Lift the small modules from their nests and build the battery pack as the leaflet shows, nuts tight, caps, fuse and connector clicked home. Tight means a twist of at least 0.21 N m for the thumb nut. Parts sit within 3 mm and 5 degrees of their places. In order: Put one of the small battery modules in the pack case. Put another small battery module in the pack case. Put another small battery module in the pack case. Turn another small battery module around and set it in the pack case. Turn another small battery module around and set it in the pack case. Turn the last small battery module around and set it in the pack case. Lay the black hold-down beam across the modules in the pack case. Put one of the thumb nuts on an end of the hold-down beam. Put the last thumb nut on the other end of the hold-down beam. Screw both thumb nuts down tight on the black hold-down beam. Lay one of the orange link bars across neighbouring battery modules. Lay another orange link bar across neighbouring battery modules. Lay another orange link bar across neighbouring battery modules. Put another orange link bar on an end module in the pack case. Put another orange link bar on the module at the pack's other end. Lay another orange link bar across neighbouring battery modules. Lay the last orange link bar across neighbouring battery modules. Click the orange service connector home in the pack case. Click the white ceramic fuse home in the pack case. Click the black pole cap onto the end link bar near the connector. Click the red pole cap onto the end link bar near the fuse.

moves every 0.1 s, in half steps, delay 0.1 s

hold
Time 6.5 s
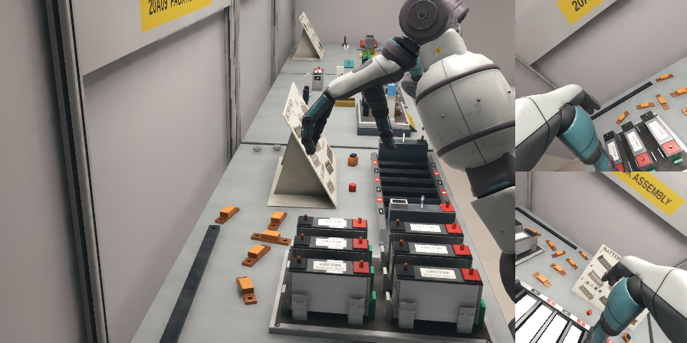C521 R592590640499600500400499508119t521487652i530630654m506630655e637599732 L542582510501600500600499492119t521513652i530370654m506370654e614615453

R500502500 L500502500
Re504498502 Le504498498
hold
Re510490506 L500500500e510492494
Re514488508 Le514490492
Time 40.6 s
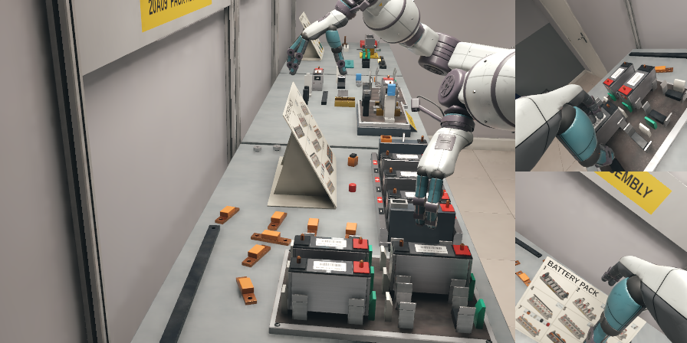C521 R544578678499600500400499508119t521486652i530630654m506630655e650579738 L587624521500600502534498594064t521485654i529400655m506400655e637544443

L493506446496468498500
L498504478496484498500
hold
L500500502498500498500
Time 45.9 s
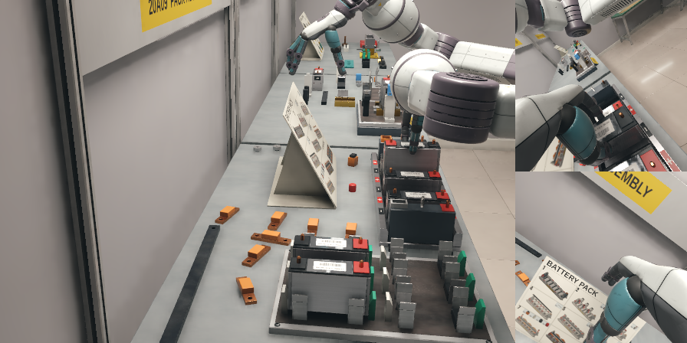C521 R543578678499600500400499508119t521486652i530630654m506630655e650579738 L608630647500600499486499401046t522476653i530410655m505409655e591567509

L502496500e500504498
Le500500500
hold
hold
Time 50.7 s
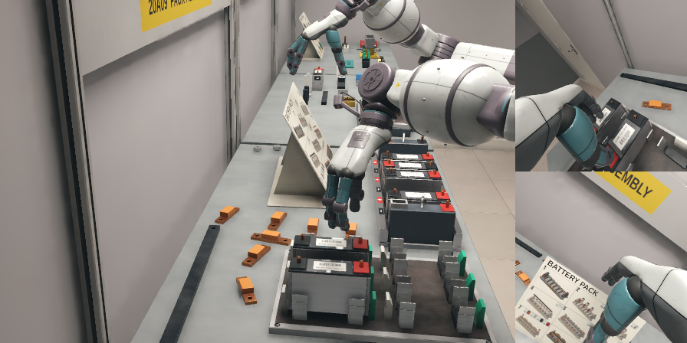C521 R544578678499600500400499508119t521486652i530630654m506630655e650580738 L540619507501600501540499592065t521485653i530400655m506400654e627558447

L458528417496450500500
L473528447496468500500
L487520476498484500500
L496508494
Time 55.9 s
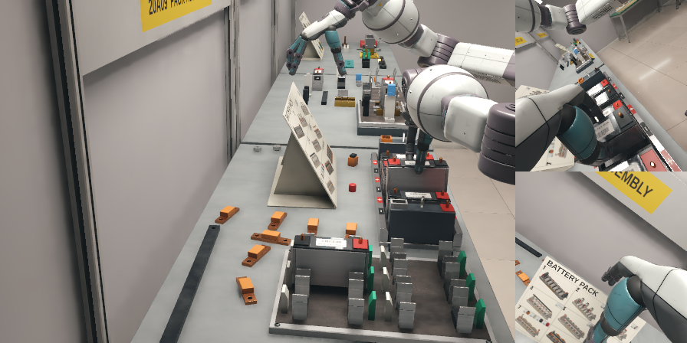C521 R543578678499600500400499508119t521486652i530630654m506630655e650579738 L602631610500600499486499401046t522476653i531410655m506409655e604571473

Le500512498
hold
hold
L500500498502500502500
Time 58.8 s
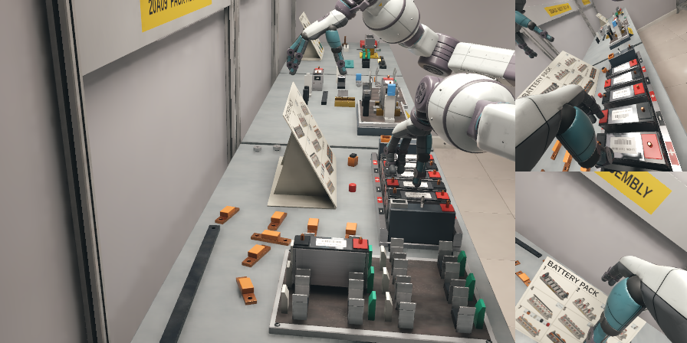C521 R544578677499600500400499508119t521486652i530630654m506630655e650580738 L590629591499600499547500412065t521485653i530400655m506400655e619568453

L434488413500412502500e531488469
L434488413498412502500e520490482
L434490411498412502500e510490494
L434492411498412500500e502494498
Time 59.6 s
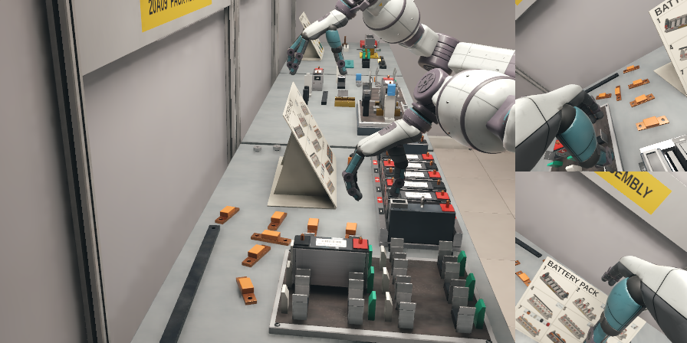C521 R544578678499600500400499508119t521486652i530630654m506630655e650580738 L563625554501600500598499520065t521485653i530400655m506400655e623565449

L434496411496412500500e475490529
L436498411498412500500e475494529
Re500498500 L436500413498414500500e473484533
L436502415496416498500e475452541
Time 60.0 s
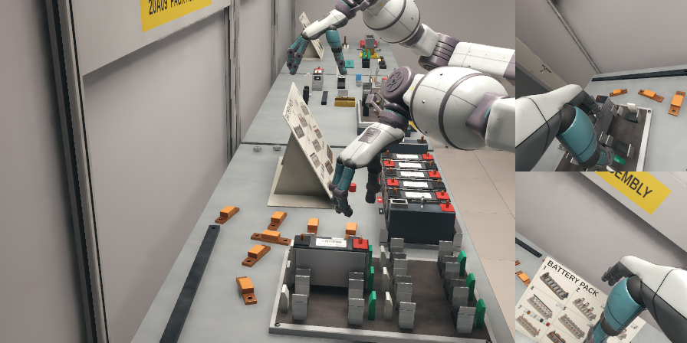C521 R544578678499600500400499508119t521486652i530630654m506630655e650579738 L549624535500600501566499575065t521485653i530400655m506400655e619563454

L440502421496420498500e477424549
L453502437496436500500e483438540
L467500457498454500500e487456532
L485504476498476500500e490480520
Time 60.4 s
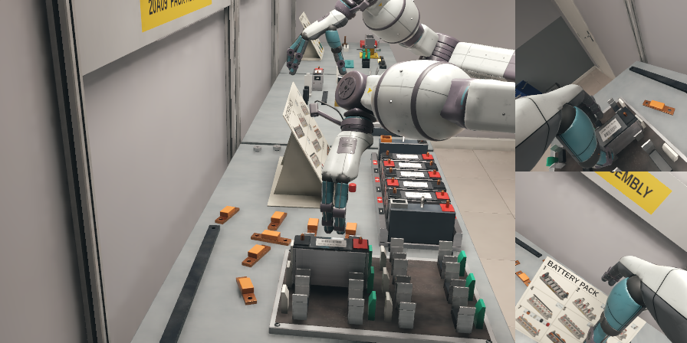C521 R544578678499600500400499508119t521486652i530630654m506630655e650579738 L538624520500600500521500598065t521485653i530400655m506400655e616552461

Le496488510
L500502500
hold
hold
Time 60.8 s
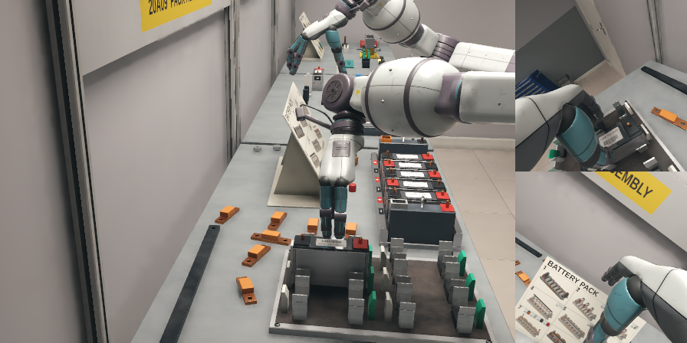C521 R544578678499600500400499508119t521486652i530630654m506630655e650580738 L537624518500600499514501599065t521485653i530400655m506400655e615550462

hold
L500516500
L500530498500498500500
L500542498
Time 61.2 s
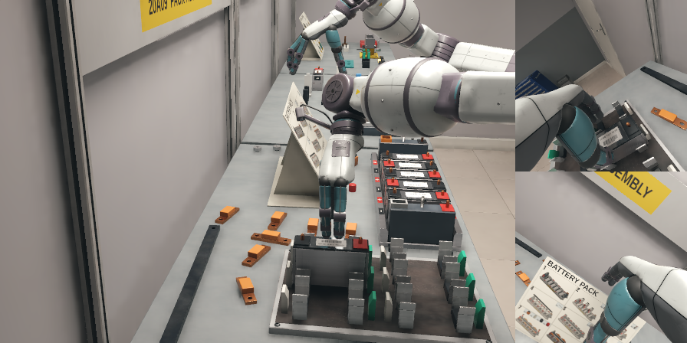C521 R544578678499600500400499508119t521486652i530630654m506630655e650580738 L537626518500600499514501599065t521485653i530400655m506400655e615552462

L498542500
L500540500
L500534500t500497501i500502500m500502500
L502522500t500493501i500505500m500505500
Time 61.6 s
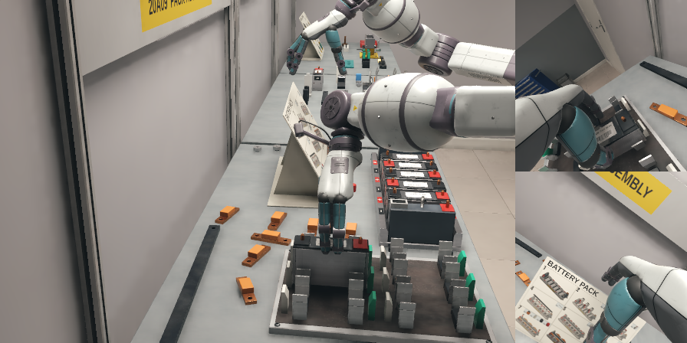C521 R544578678499600500400499508119t521486652i530630654m506630655e650580738 L537635518500600499513501599065t521485653i530400655m506400655e614556462

L500508500502500500500t500494500m500505500
L500502500t500495500i500505500m500505500
Lt500496500i500505500m500505500
Lt500496500i500505500m500505500
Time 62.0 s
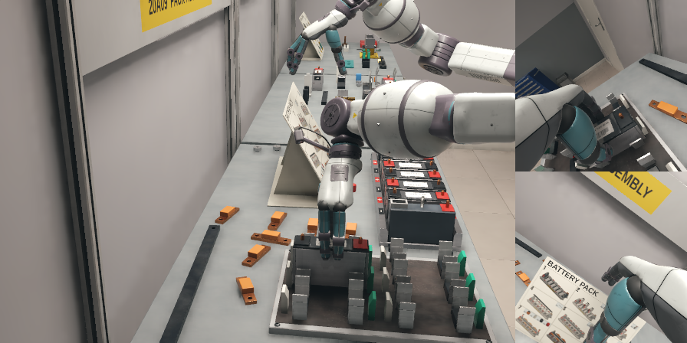C521 R544578678499600500400499508119t521486652i530630654m506630655e650580738 L537637518500600500513500599052t522478654i529406655m506406655e614557462

Lt500501500i500506500m500501500
Lt500494499i500504499m500502499
Lt501481496i500511498m500506498
L500496502t502470493i500517496m500510497e500488504
L500480502t503468492i500519495m500511497e502486502
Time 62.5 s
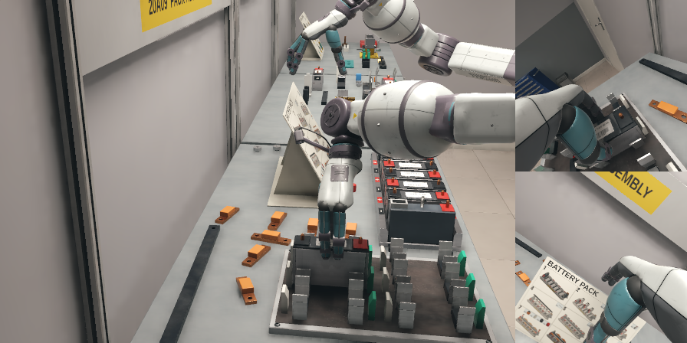C521 R544578678499600500400499508119t521486652i530630654m506630655e650580738 L537637518500600500513500599047t522476653i530409655m506408654e614556462

L500458500t503468492i500521495m500512497e506478500
L500432500
L506416508500504500500
L523414537500518500500t502468491
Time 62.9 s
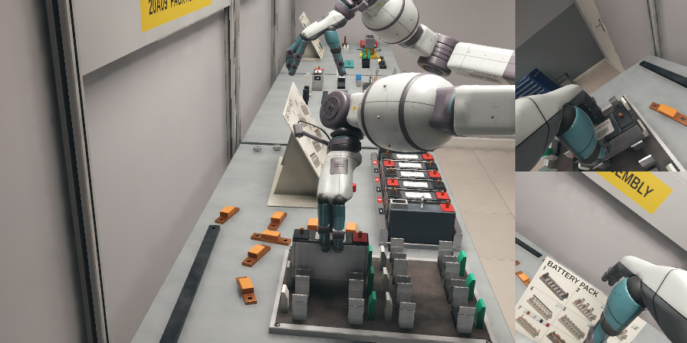C521 R543578677499600500400499508119t521486652i530630654m506630655e650579738 L536629518501600500513500599046t522475653i530409655m506409655e615552462

L538426569500536500500e508462506
L550444599498550500500e502464514
L559456615500558500500e498470518
L563462623500562500500e496470520
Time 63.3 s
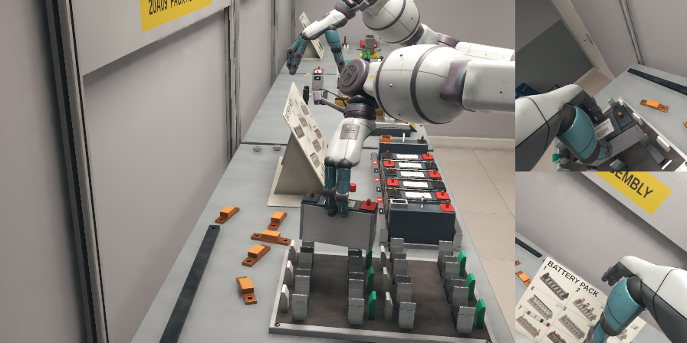C521 R544578678499600500400499508119t521486652i530630654m506630655e650580738 L544617533501600499540501591046t522475653i530409655m506409655e616545464

L563464623502564500500e495470524
L563470623502564500500e491476528
L563474623502566500500e489480530
L563476625502566498500e487480534
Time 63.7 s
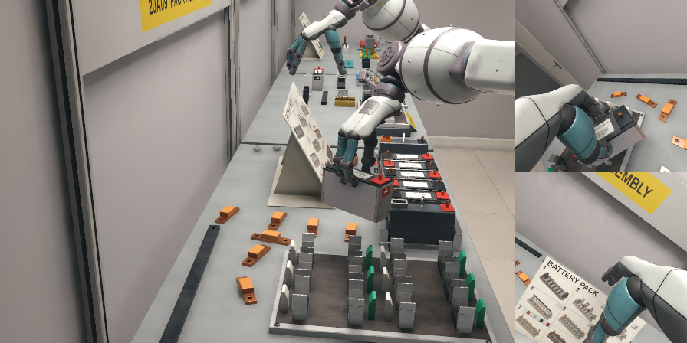C521 R544578678499600500400499508119t521486652i530630654m506630655e650579738 L557612559500600499577501564046t522475653i530409655m506409655e613540470

L561476625502566498500e485482536
L561478625502568500500e483488540
L561478627502568500500e481488540
L561482627504568498500e479494544
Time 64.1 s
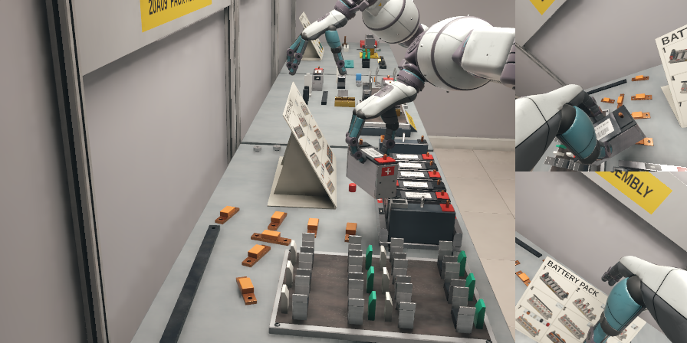C521 R544578678499600500400499508119t521486652i530630654m506630655e650580738 L570609586500600498598501519046t522475653i530409655m506409655e609537480

L559482627504568498500e477498549
L557486627504570498500e475504551
L557486627504570500500e473508557
L557488627504570500500e471512563
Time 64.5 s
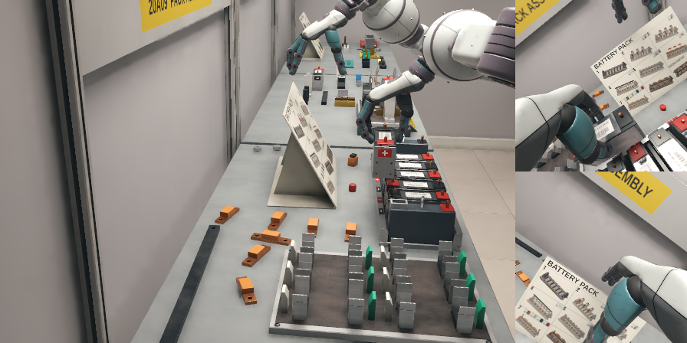C521 R544578678499600500400499508119t521486652i530630654m506630655e650579738 L582607612500600498595499470046t522475653i530409655m506408655e604536492

L557490627502570498500e470516569
L555492629502572498500e470520575
L555496629504572498500e470528581
L555498629504572498500e470534587
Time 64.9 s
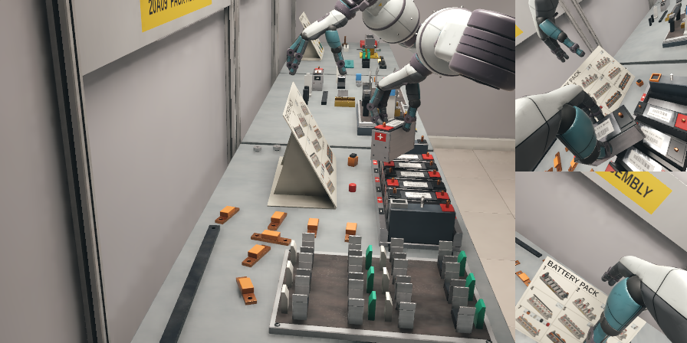C521 R544578678499600500400499508119t521486652i530630654m506630655e650580738 L594607639500600497568498426046t522475653i530409655m506408655e597540509

L553500629504572498500e470542595
L551506629504572498500e472552605
L551514627504572498500e477562613
L547528615504566498500e480576608
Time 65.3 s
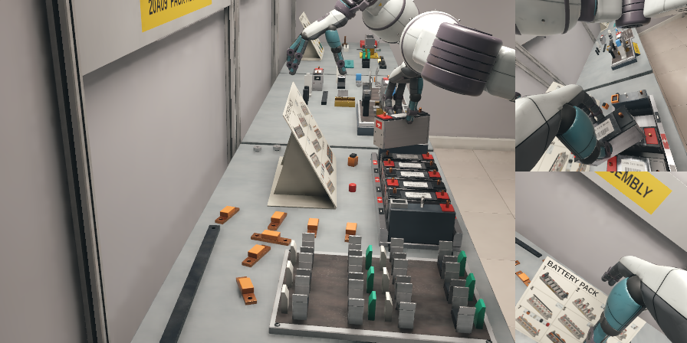C521 R544578678499600500400499508119t521486652i530630654m506630655e650580738 L605610666499600497521498402046t522475653i530409655m506408655e591550531

L538540599504556498500e486578598
L521558562504534498500e493566566
Re500502500 L511570526502514498500e493556526
L500562504e496538508
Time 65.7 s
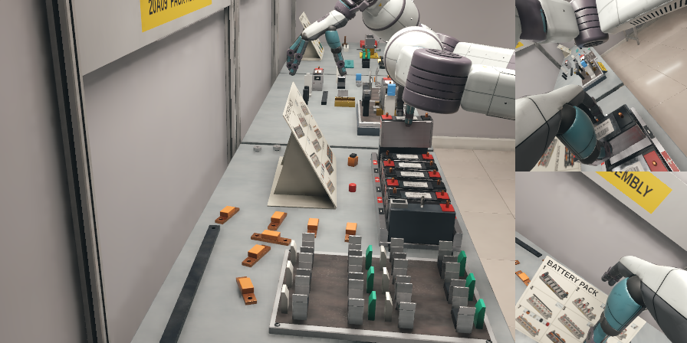C521 R544578678499600500400499508119t521486652i530630654m506630655e650578738 L612622684500600498487498401046t522475653i530409655m506408655e590564546

L500554496502500500500e496534502
L500524500e498514496
Le498510496
hold
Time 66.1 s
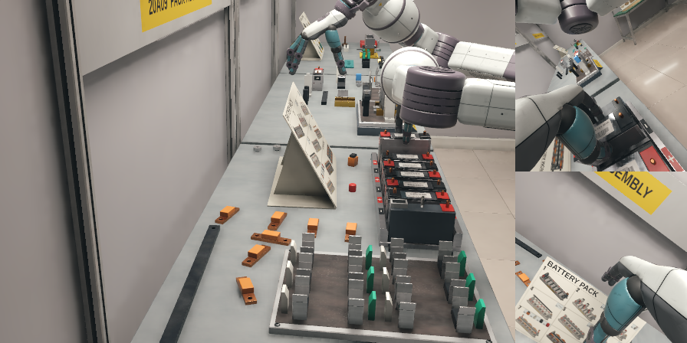C521 R544578678499600500400499508119t521486652i530630654m506630655e650579738 L612633683500600499487499401046t522475653i530409655m506408655e589569546

hold
L500490498
Le500496498
hold
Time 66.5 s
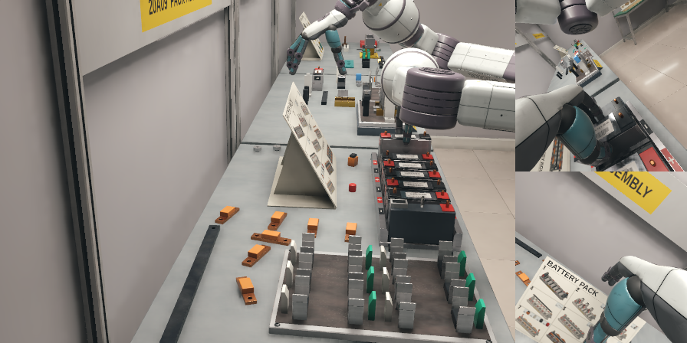C521 R544578678499600500400499508119t521486652i530630654m506630655e650580738 L612632684500600499487499401046t522475653i530409655m506408655e589569546

hold
L504498496502500500500e500500494
L508506494504502502500e500502494
L508516494e500504498
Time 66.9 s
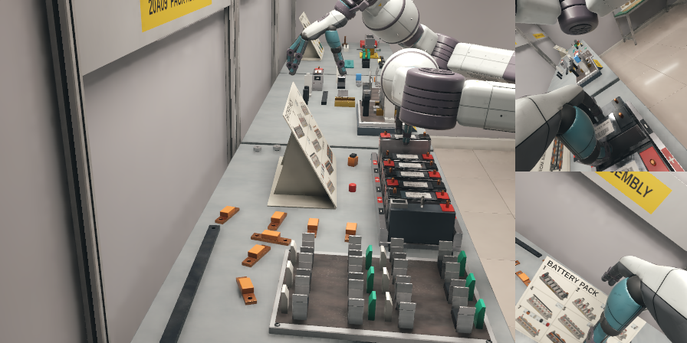C521 R544578678499600500400499508119t521486652i530630654m506630655e650579738 L612633683500600500487500401046t522475653i530409655m506408655e589570545

L504522498e500510502
L500524500e500514504
L502520500e500512504
L502512498e498510498
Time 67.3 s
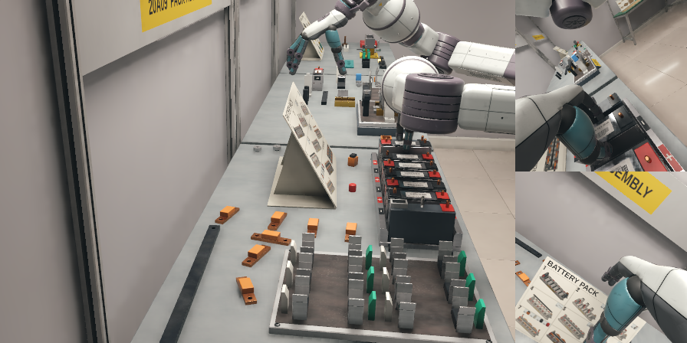C521 R544578678499600500400499508119t521486652i530630654m506630655e650579738 L612639683499600501486500401046t522475653i530409655m506408655e589573546

L502500498e500500502
L500494498e500498500
Le500498500
hold
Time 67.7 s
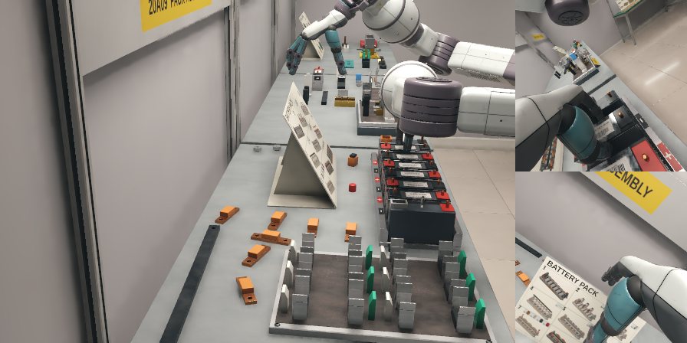C521 R544578678499600500400499508119t521486652i530630654m506630655e650579738 L612641683499600501486501401046t522475653i530409655m505408655e588574545

hold
hold
L502492500
hold
L504490500
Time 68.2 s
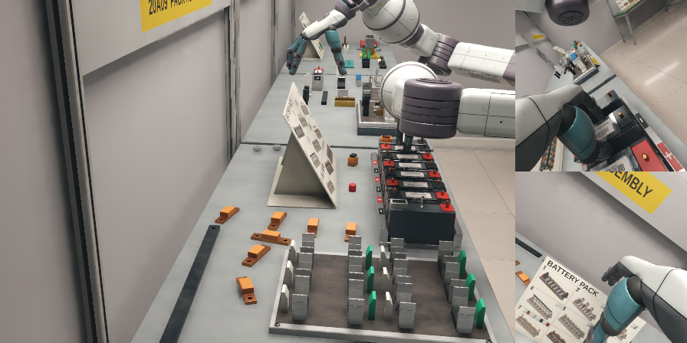C521 R544578678499600500400499508119t521486652i530630654m506630655e650579738 L613641683499600501486501401046t522475653i530409655m505408655e588574545

hold
hold
hold
L502498498t501484497i500511498m500506498
L502496498t501500500i500501500m500501500
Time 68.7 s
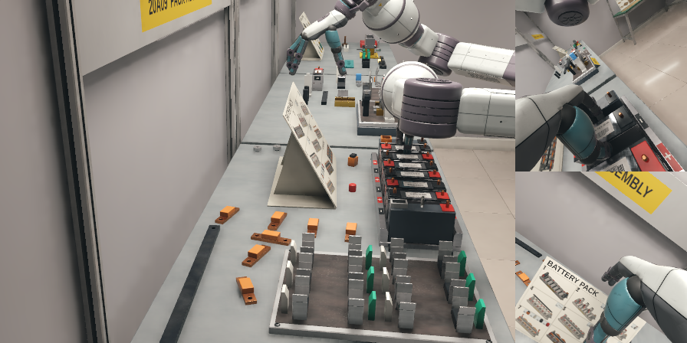C521 R544578678499600500400499508119t521486652i530630654m506630655e650579738 L613641683499600501486501401046t522475653i530409655m505408655e588574546

Lt500501500i500499500m500499500
L500494500
L500494498i500499500m500499500
L500490498t500500499i500499500m500499500e502484502
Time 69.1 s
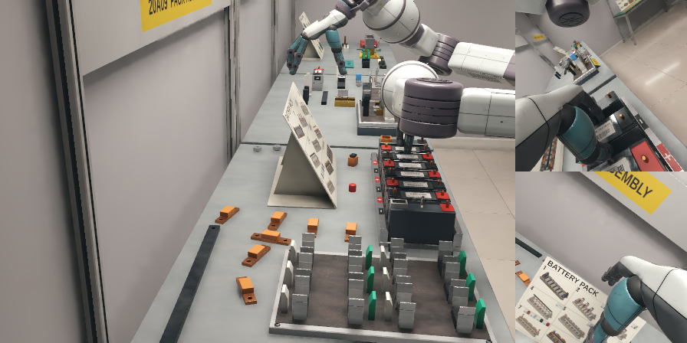C521 R544578678499600500400499508119t521486652i530630654m506630655e650579738 L613640683499600501486501401050t522477654i530407655m505407655e588574545

L500476500t500505500i500495500m500495500
L498462498500498500500
L490464484500488500500t499503500i500498499m500498499
L473466469500474500500i500501500
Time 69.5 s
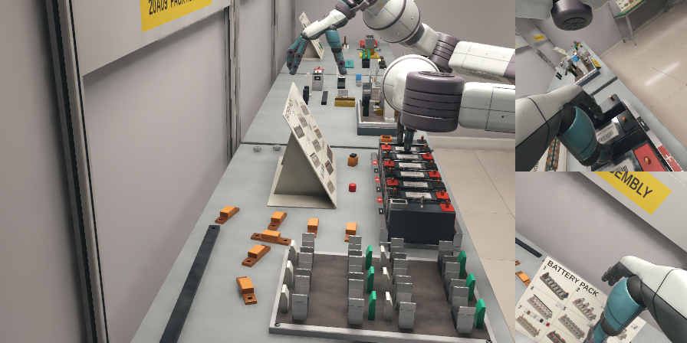C521 R544578678499600500400499508119t521486652i530630654m506630655e650579738 L613635682499600501487501401059t522481653i530403655m505402655e589569544

L451472441500454500500t500499500
L432474417500438500500t500499500e504446418
L422476406500428500500e508448412
Re498502500 L418478404500424500500e510454420
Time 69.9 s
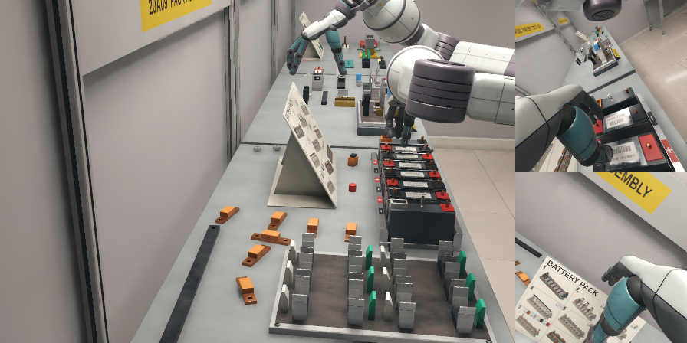C521 R544578678499600500400499508119t521486652i530630654m506630655e650579738 L601629669498600501524501403057t522481653i530404655m505403654e590559528

L416480404498424500500e512464430
L418488404498424500500e513474442
L416484404498422502500e513472450
L418488402496422502500e513472462
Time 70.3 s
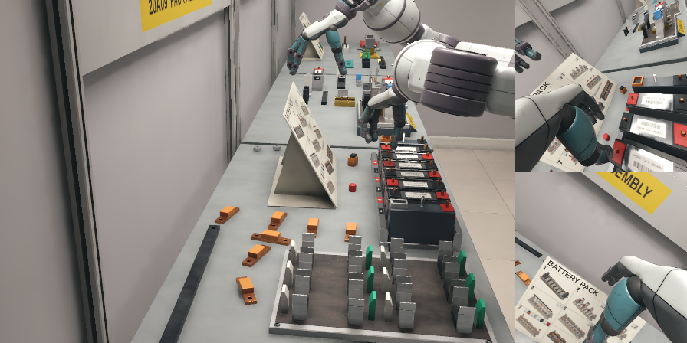C521 R544578678499600500400499508119t521486652i530630654m506630655e650579738 L584625648499600501572501430057t522481653i530404655m505403654e592553514

L418486404496424502500e511476470
L422488412496430500500e510480478
L438490431496444500500e506484488
L459498451496460502500e504488496
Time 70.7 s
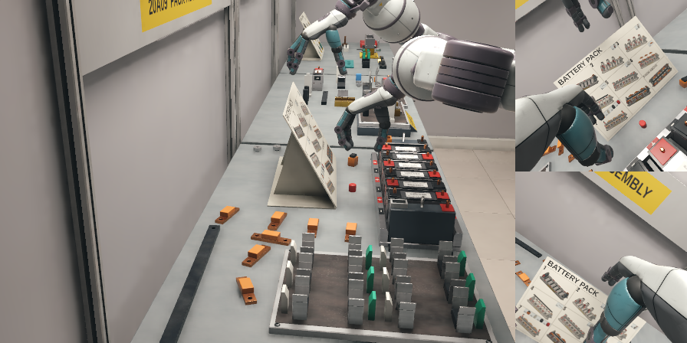C521 R544578678499600500400499508119t521486652i530630654m506630655e650579738 L567622629499600500597501476057t522481653i530404655m505403654e594550507

L479498476496480502500
L494502492
hold
hold
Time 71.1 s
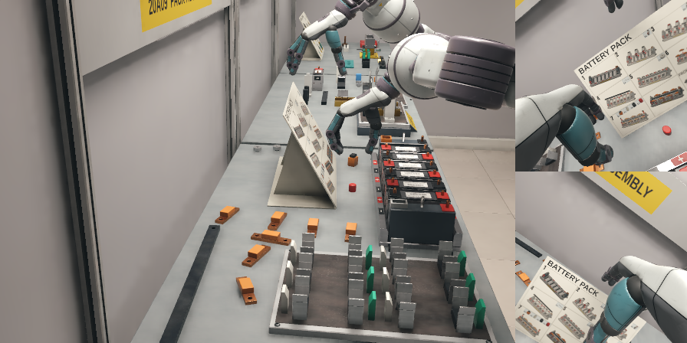C521 R544578678499600500400499508119t521486652i530630654m506630655e650579738 L563621624499600498599501489057t522481653i530404655m505403654e595549507

L500500500500500500500
hold
Lt500501500i500498500m501501500
Lt500508501i498490501m501512496
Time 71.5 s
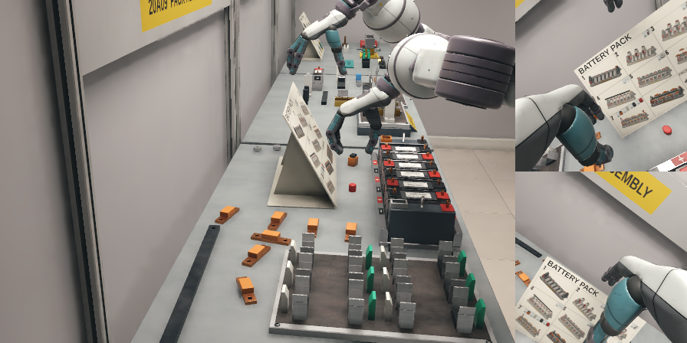C521 R544578678499600500400499508119t521486652i530630654m506630655e650579738 L563621624499600498599501489057t522481653i530404655m506403654e595549507

Lt500519501i495480501m501534474
Lt500524500i493473498m502536456
Lt500523498i494482498m503524451
Lt500515497i496488497m501507472
